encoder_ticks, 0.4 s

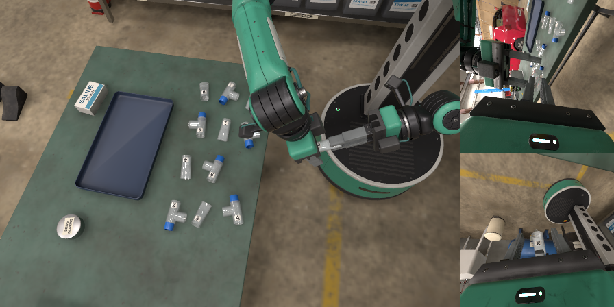R joints 45 69 -39 96 -76 98 93, 519 -431 131, -14 44 -89, -94 -33 -2, 58. L joints 67 -8 -88 84 -151 31 -49, 505 -385 141, 29 -88 -37, -11 35 -93, 13. Torso joints 649. Camera 831 -527 732, -40 -12 -91, -19 98 -4
2563,2832,1610,3137,1182,3163,3110,58,2814,1953,1049,3008,332,2405,1490,13,649

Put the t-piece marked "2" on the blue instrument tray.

2620,2802,1585,3013,1042,3213,2789,58,2813,1953,1049,3008,332,2405,1490,1,649
